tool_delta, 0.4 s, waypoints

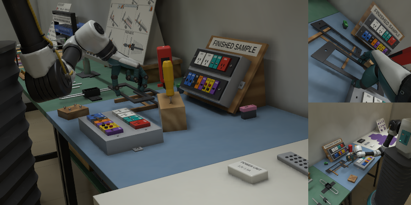R -119 367 1612, 0 100 0, 93 -1 37, 60, tips 15 9 124, 23 85 125, 6 85 125, -10 41 58, -21 40 52. Base. Camera 455, -3 25 97, 99 10 0

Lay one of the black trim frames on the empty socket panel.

R382458502501499499485t501523497i499488499m499488498r499501499l500501499
